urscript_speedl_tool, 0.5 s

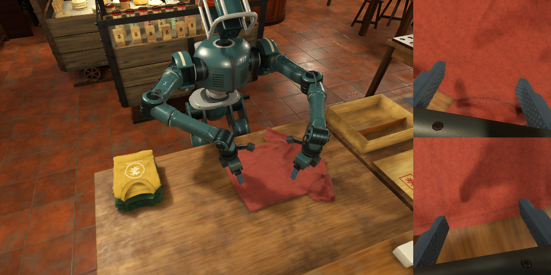R 106 830 679, 28 96 8, 29 0 -96, 88. L 368 829 682, -4 100 8, 76 -2 65, 88. Base. Camera 1691, -1 68 73, 100 2 0

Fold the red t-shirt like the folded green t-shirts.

speedl(in_tool([0.001, -0.028, -0.001, -0.01, -0.10, -0.01]), a=5) # right
rq_move(68) # right
speedl(in_tool([0.049, 0.031, 0.004, 0.04, -0.01, -0.73]), a=5) # left
rq_move(68) # left
set_base([0.000, 0.000, 0.000])
